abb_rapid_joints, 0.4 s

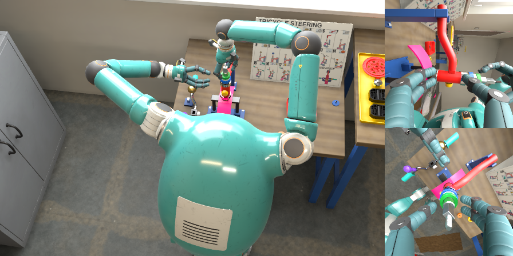R joints 151 30 -101 90 125 -73 105, 434 91 326, 0 0 -100, 91 -42 0, 45, tips 0 -32 146, 12 29 146, -12 31 147. L joints 78 89 -85 103 18 52 -135, 464 182 219, 13 -98 -11, 1 -11 99, 49, tips 0 34 146, 12 -33 147, -12 -32 147. Torso joints 367. Base. Camera -630 -194 1704, 48 21 -85, 29 -95 -7
T_ROB_R: MoveAbsJ [150.9,30.3,-100.7,89.6,125.3,-73.2,105.2], vmax, fine, tool0;
T_ROB_R: g_MoveTo 44.9;
T_ROB_R: Set_thumb [0.0,-32.0,145.6];
T_ROB_R: Set_index [11.5,29.5,146.0];
T_ROB_R: Set_middle [-11.5,30.6,146.7];
T_ROB_L: MoveAbsJ [77.9,88.8,-85.0,103.3,18.5,51.8,-134.6], vmax, fine, tool0;
T_ROB_L: g_MoveTo 49.2;
T_ROB_L: Set_thumb [0.0,33.8,145.7];
T_ROB_L: Set_index [11.5,-32.5,146.7];
T_ROB_L: Set_middle [-11.5,-32.5,146.7];
Set_torso [366.6];
Set_base [0.0,0.0,0.0];

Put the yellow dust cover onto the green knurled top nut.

T_ROB_R: MoveAbsJ [152.8,31.8,-94.4,84.2,127.1,-82.9,103.1], vmax, fine, tool0;
T_ROB_R: g_MoveTo 47.4;
T_ROB_R: Set_thumb [0.0,-33.0,145.6];
T_ROB_R: Set_index [11.5,31.8,147.0];
T_ROB_R: Set_middle [-11.5,31.8,146.6];
T_ROB_L: MoveAbsJ [92.4,104.1,-89.8,111.6,-16.1,45.9,-100.5], vmax, fine, tool0;
T_ROB_L: g_MoveTo 53.5;
T_ROB_L: Set_thumb [0.0,35.9,145.7];
T_ROB_L: Set_index [11.5,-34.8,146.8];
T_ROB_L: Set_middle [-11.5,-34.6,146.7];
Set_base [-0.1,0.0,0.0];
